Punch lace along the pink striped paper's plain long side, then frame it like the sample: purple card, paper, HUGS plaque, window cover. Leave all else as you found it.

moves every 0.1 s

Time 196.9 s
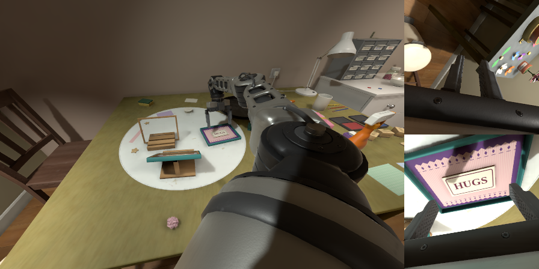C538 R528600397511593466595501531110e542535347 L364576185441578480438440450024e420540128 E443538

R473479505504489506500e496486501 Le500501500
R462471506505483508460
R454466504506479510460
R449465502506476510460
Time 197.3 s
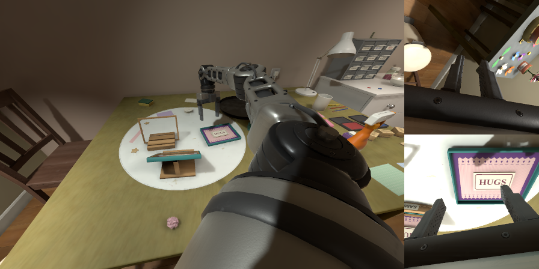C538 R513589399507597475584508553071e539528348 L364576185441578480437440450024e420541128 E443538

R446467499505473510460
R443470495504472509460
R442475491504471508460
R442480487505469507460
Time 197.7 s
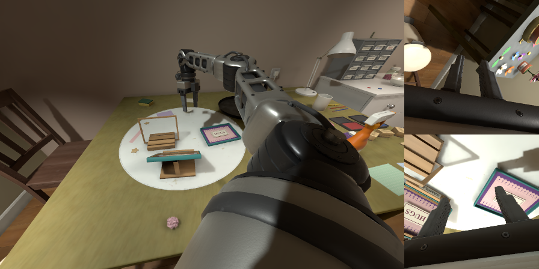C538 R488575397502599484553512584064e529523348 L364576185441578480438440450024e420541128 E443538

R442488483505467506463
R444494481505467505500
R448501480506469503500
R454506480506473502500
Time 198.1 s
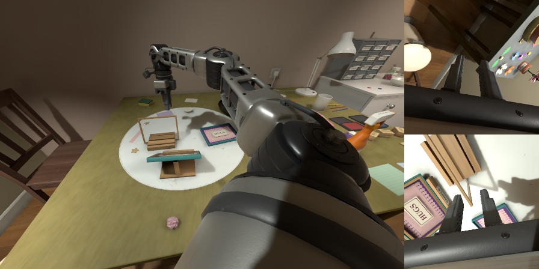C538 R463572390501600493506507600027e517521346 L364576185441578480438440450024e420541128 E443538

R467507485504480502500e483499496
R480505491503488501500e490497497 Le500496498
R491502496501495501500
hold
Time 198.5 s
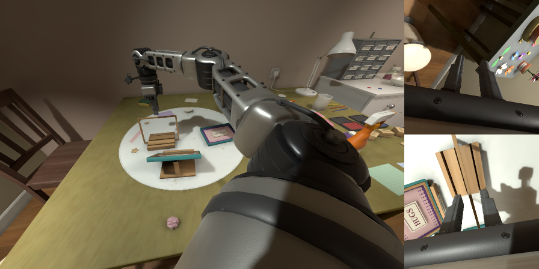C538 R453574385500600498484502599027e512520344 L364576185441578480438440450024e420539128 E443538

R500500500500500500500
hold
R501501500
R501506499
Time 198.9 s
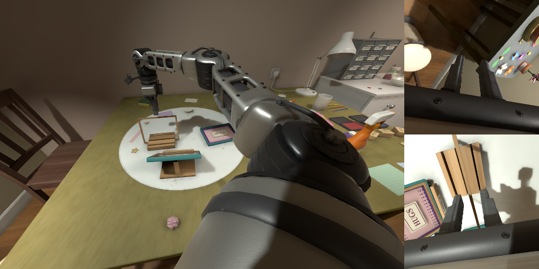C538 R453574385500600498484502599027e512520344 L364576185441578480438440450024e420539128 E443538

R500512498500500500497
R500517497
R501518496499500500497
R502512493497500500497
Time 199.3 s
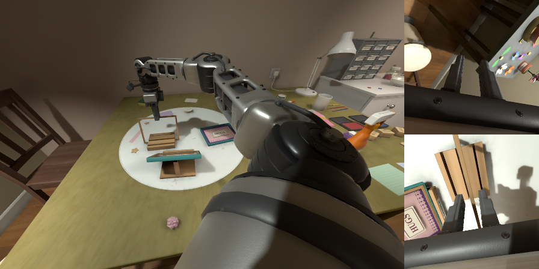C538 R453581383501600497484503599021e513523345 L364576185441578480438440450024e420539128 E443538

R502504491495501499497
R501500493496500499497
R499500497499500500497
R500501500500500500497
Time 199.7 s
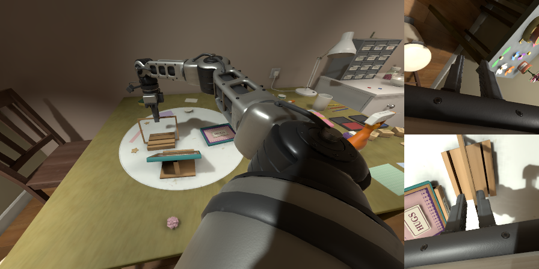C538 R454582381501600493485507599015e513524345 L364576185441578480438440450024e420539128 E443538

R500500500500500500497
R500500500500500500497
R500500500500500500497
R500500500500500500497
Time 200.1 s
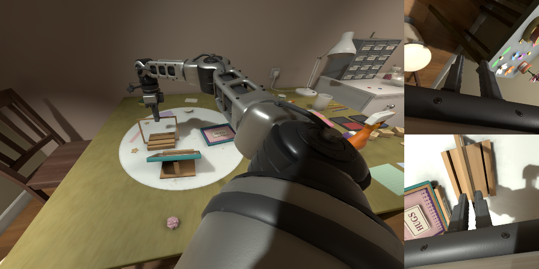C538 R454582381501600493485507599009e513524345 L364576185441578480438440450024e420539128 E443538

R500500500
R500500500500500500497
hold
hold
R500499500
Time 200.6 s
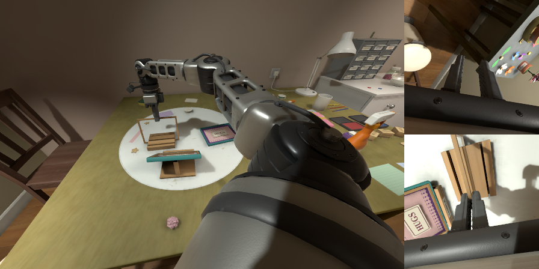C538 R454582381501600493485507599004e513524345 L364576185441578480438440450024e420539128 E443538

R500494501
R500488501
R500482501
R501479501500500501500
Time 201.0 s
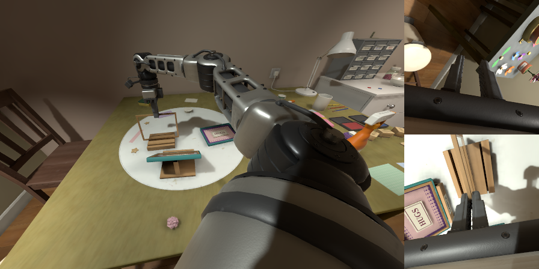C538 R454576381501600493485507599004e513522345 L364576185441578480438440450024e420539128 E443538

R510481498497502503500
R522485496494504507500
R537490493489508514500
R547492489486512520500
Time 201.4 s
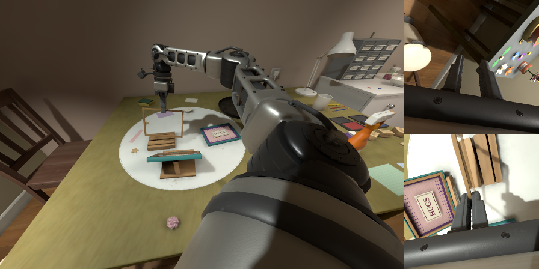C538 R466570379484597482492517598004e529521347 L364576185441578480437440450024e420539128 E443538

R546494490486515523500
R539495493487518524500
R533496496487520524500
R529496499488521524500
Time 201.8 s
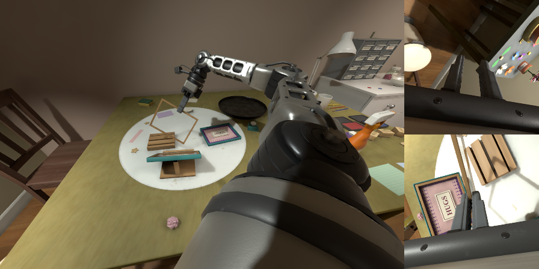C538 R481568376450583475507533594004e562529342 L364576185441578480437440450024e420539128 E443538

R525497500489523522500
R523497502489524521500
R522498504489524520500e539515468
R522499505489525519500
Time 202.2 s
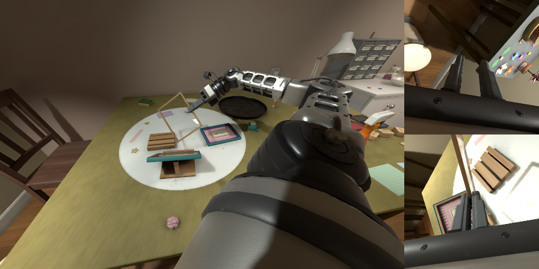C538 R491567377419557488525553581004e583535329 L364576185441578480438440450024e420539128 E443538

R521500505489525519500
R522502506489526517500
R522502508489527516500
R522503508488527515500
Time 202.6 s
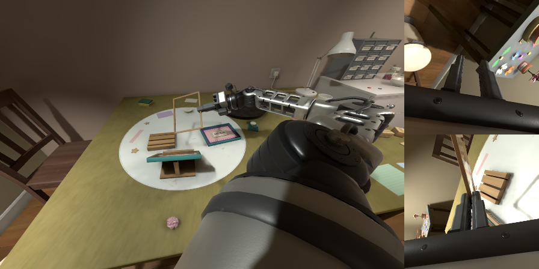C538 R501568379407534516536573558004e595542313 L364576185441578480438440450024e420539128 E443538

R522506508488528514500
R523508508489528513500
R524509507489529512500
R524512507488529511500
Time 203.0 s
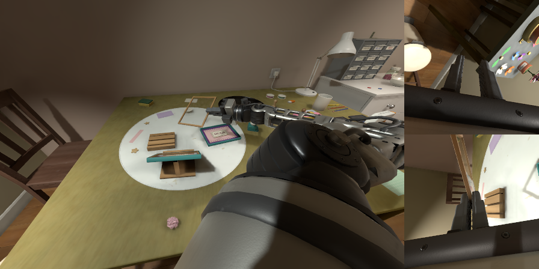C538 R512572383419520555537590522004e601546299 L364576185441578480438440450024e420539128 E443538

R525515506487529510500
R526518505487530508500
R527522503486530506500
R528526501486529505500
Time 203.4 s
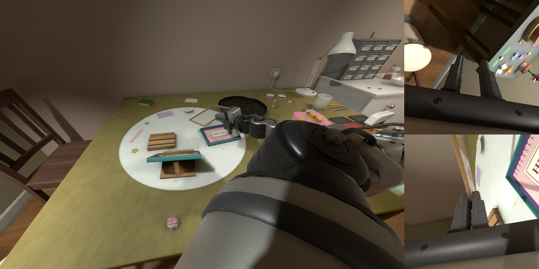C538 R524581384447527581529595487004e603546293 L364576185441578480438440450024e420539128 E443538

R527529498485527503500
R524530496485524501500
R517524496489517500500
R511515498494510500500
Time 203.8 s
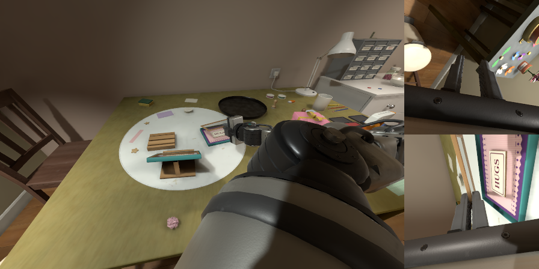C538 R533592383473542587518591462004e603544295 L364576185441578480438440450024e420539128 E443538

R505506499497504500500
R502502500499501500500
hold
hold
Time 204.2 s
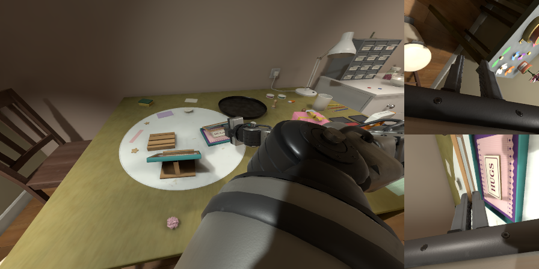C538 R534593383475543587517590460004e603544296 L364576185441578480438440450024e420539128 E443538

R499504501
R499508501
R498509501
R497508501
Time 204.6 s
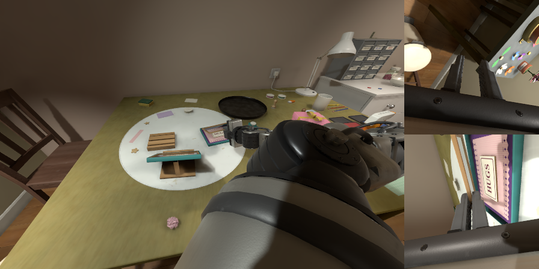C538 R533596383475543587517590460004e602546297 L364576185441578480438440450024e420539128 E443538

R497506501500501501500
R498504501499501502500
R499503501499500503500
R501504501500499504500
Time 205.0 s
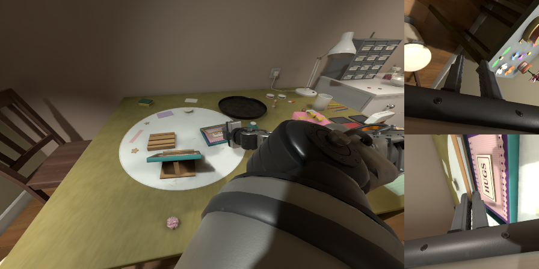C538 R532598384474543586514590459004e601548297 L364576185441578480438440450024e420539128 E443538

R502504502
R501503502501500501522
R500502502
hold
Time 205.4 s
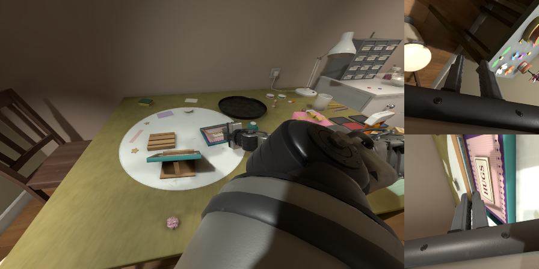C538 R533600384473542587513591460004e601550296 L364576185441578480438440450024e420539128 E443538

hold
hold
hold
hold
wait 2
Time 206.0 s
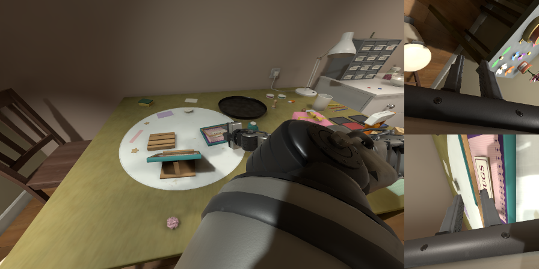C538 R533600384473542587513591460027e601551296 L364576185441578480438440450024e420539128 E443538

R500501500497500499500
R500503499493500498500
R501506499487500496500
R502509499481501494500
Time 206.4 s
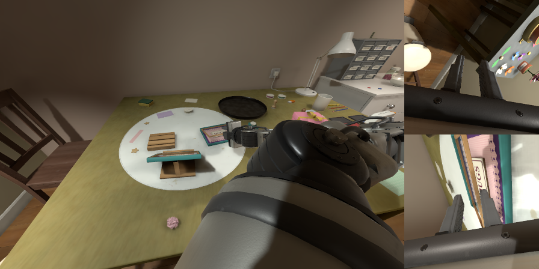C538 R533601384474552582515586451027e601543301 L364576185441578480438440450024e420539128 E443538

R501511498477501492500e488459534
R500511497475500492500e484465530 Le500502500
R500509497478500493500
R500507496483500495500
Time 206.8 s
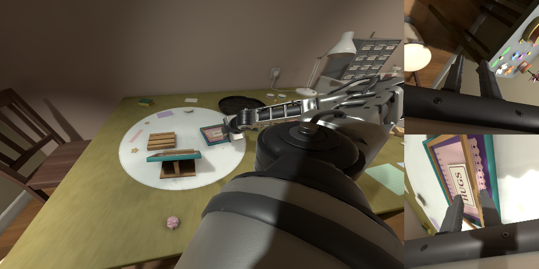C538 R533605383482579559524562425027e595527314 L364576185441578480438440450024e420540128 E443538

R501504495490500497500
R502501494495501499500
R503498492
R503495491
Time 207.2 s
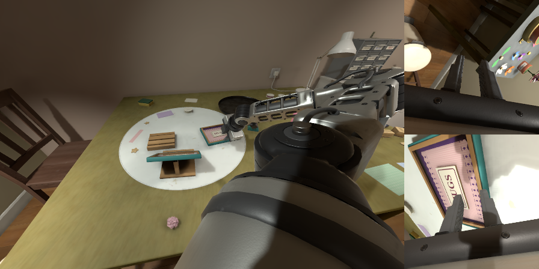C538 R534606381484585551525553419026e594525315 L364576185441578480438440450024e420540128 E443538

R503492491
R502491493
R502494496
hold
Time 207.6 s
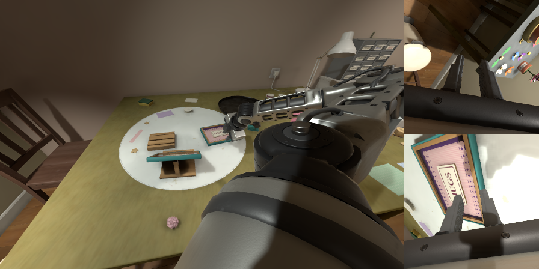C538 R535602377484585551525553419026e596524312 L364576185441578480438440450024e420540128 E443538

hold
R500495497500500500540
R501488493500500500540
R502479486500500500522
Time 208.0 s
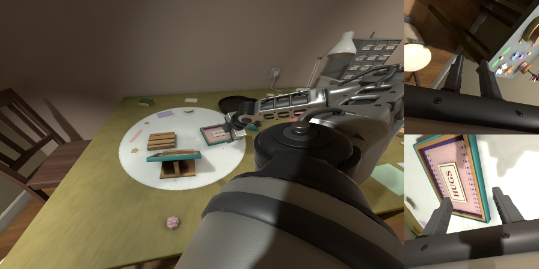C538 R535601376484585551525553419063e597523310 L364576185441578480438440450024e420540128 E443538

R502471481e510492478
R503466479e511492474
R503467480e509492475
R502476485
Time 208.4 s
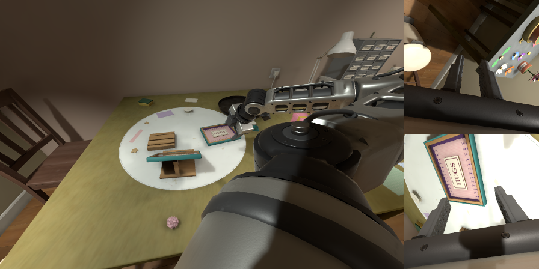C538 R536586367484585551525553419070e601519300 L364575185441578480438440450024e420540128 E443538

R501486491
R500494496
hold
hold
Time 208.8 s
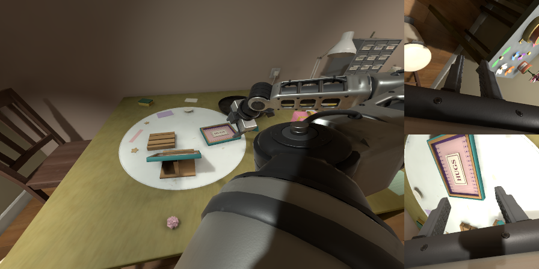C538 R536582365484585551525553419070e602517297 L364575185441578480438440450024e420540128 E443538

hold
hold
hold
hold
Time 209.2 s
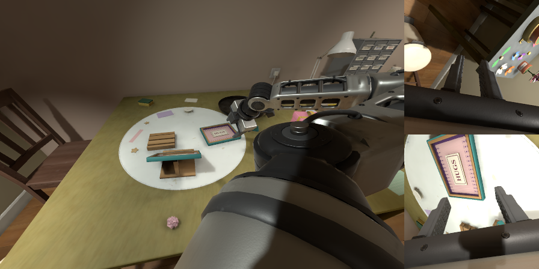C538 R537582365484585551525553419070e602517297 L364575185441578480438440450024e420540128 E443538

hold
hold
hold
hold
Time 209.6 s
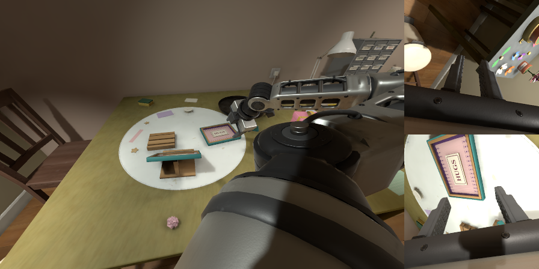C538 R537582365484585551525553419070e602517297 L364575185441578480438440450024e420540128 E443538

done
